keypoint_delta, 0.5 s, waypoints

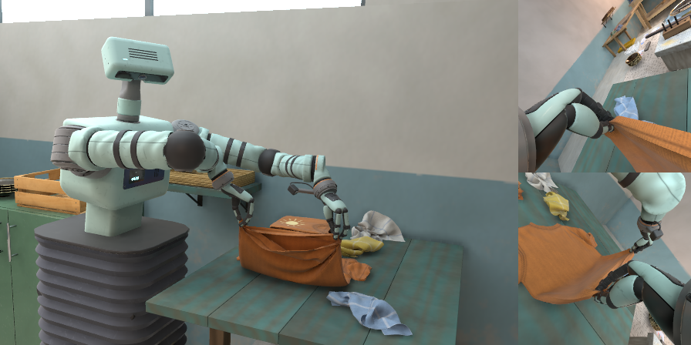R -38 359 1313, 1 100 0, 97 -1 -24, 0, tips 13 36 104, 19 46 105, 3 38 105. L 211 358 1202, 9 98 -16, -50 18 85, 0, tips 10 -34 104, 18 -39 105, 3 -41 105. Base. Camera 1324, 0 16 99, 100 -3 0

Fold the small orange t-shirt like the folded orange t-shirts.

R474556450497500500497500500t506536476i497477487m503487491 L472556450499501502501501503t509463476i495525484m501513491 B500500500
